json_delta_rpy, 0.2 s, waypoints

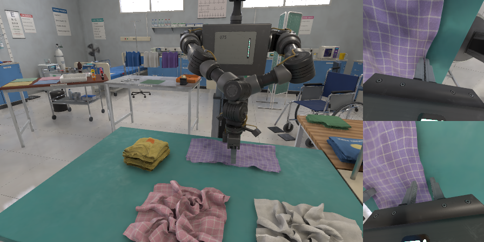R 582 19 818, -3 7 -100, 100 -7 -3, 34. L 406 28 794, 4 -3 -100, -100 7 -4, 2. Base. Camera 1341 -49 1277, -91 -19 -37, -20 98 0

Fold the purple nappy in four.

{"right": {"position": {"x": -0.1, "y": -0.4, "z": 1.1}, "rotation": {"roll": 0.0, "pitch": 0.1, "yaw": 0.0}}, "left": {"position": {"x": 0.2, "y": 0.1, "z": -0.2}, "rotation": {"roll": -0.4, "pitch": 0.1, "yaw": -0.1}, "grip": 0.00}, "base": {"forward": -0.1, "left": 0.0, "turn_left": 0.0}}
